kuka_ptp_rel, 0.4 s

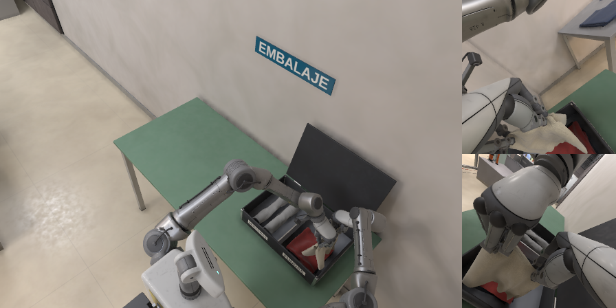R joints 80 46 -60 69 115 -74 -54, 751 -158 242, 3 2 -100, 0 100 2, 0, tips 16 38 135, 25 54 136, 5 55 136, -11 51 132. L joints 121 19 -137 78 27 30 84, 647 -157 243, 8 -1 -100, 0 100 -1, 0, tips 17 -41 135, 26 -52 135, 7 -54 137, -11 -52 132. Torso joints 723. Base. Camera -144 -363 1603, 47 47 -75, 72 -69 2

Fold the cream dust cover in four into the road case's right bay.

R: PTP_REL {A1 0.05, A2 -0.23, A3 -0.25, A4 -0.18, A5 -0.35, A6 -0.03, A7 0.00}
R: GRIP(0.0)
L: PTP_REL {A1 -1.30, A2 0.92, A3 1.39, A4 0.29, A5 0.14, A6 -0.67, A7 -1.14}
